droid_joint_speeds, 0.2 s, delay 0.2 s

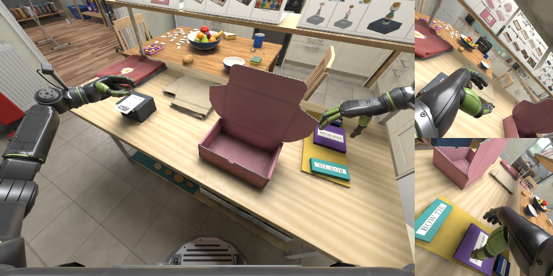R joints 50 62 -25 65 97 -95 -70, 481 -468 889, 1 0 -100, 42 91 1, 84, tips 15 -3 124, 21 97 125, 4 96 125, -12 97 122, -28 98 106. L joints 45 47 -22 66 123 -61 13, 600 282 984, -2 -98 -17, -100 2 0, 42, tips 15 -18 124, 24 -75 125, 6 -76 125, -10 -40 66, -22 -39 59. Torso joints 338. Base. Head 0 50. Camera 100 -1 1303, 64 0 -77, 0 -100 0

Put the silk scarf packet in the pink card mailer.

[0.21, -0.16, -0.09, -0.42, -0.16, -0.04, -0.23, 0.00, 0.007, -0.051, -0.031, 0.000, 0.051, -0.030, 0.000, 0.052, -0.029, 0.000, 0.047, -0.027, 0.000, 0.045, -0.036, 0.00, 0.00, 0.00, 0.01, 0.00, 0.00, 0.00, 0.56, 0.000, 0.000, 0.000, 0.000, 0.000, 0.000, 0.000, 0.000, 0.000, 0.000, 0.000, 0.000, 0.000, 0.000, 0.000, 0.000, 0.000, 0.000, 0.00, 0.00, 0.00]
